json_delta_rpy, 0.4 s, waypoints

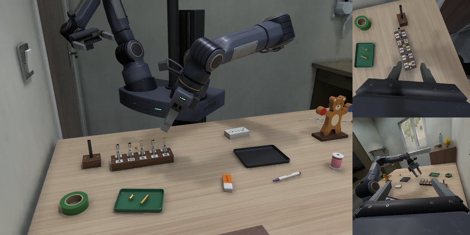R 353 -69 313, 18 98 -10, 96 -20 -22, 110. L 462 332 119, 22 -43 -88, -88 -47 0, 50. Camera 1034 776 426, -75 -54 -37, -58 81 -2

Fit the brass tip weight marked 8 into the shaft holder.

{"right": {"position": {"x": -0.2, "y": -0.3, "z": 0.0}, "rotation": {"roll": 0.0, "pitch": -0.1, "yaw": 0.0}}, "left": {"position": {"x": -39.2, "y": -13.4, "z": 43.1}, "rotation": {"roll": 2.8, "pitch": 1.4, "yaw": 0.1}, "grip": 0.46}}
